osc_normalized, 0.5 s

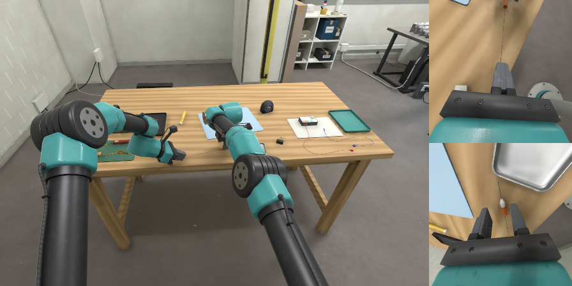R 863 53 37, 19 12 -97, -83 -51 -23, 37. L 756 229 39, 40 -68 -61, -86 -51 0, 0. Camera 55 9 711, 76 8 -64, 11 -99 0

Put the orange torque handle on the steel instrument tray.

[0.007, -0.009, -0.019, 0.009, -0.017, 0.000, 0.37, 0.000, 0.000, 0.000, 0.000, 0.000, 0.000, 1.00]
